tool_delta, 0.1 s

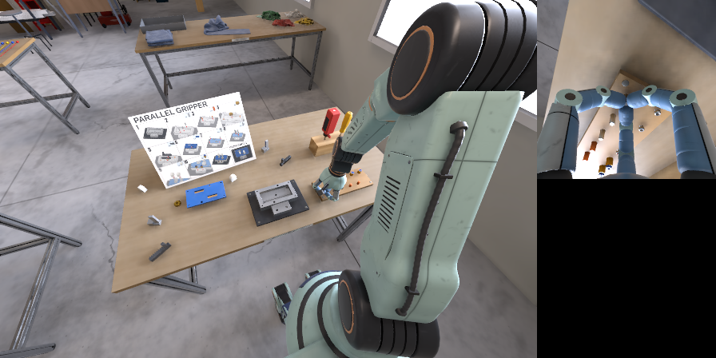R 237 637 385, 0 100 0, -32 0 95, 3, tips 0 -10 132, 9 5 132, -8 4 132. Base. Camera 658, 0 81 58, 100 0 0

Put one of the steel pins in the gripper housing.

R500500492500500500497t500503498i494497496m505497497 B500500500
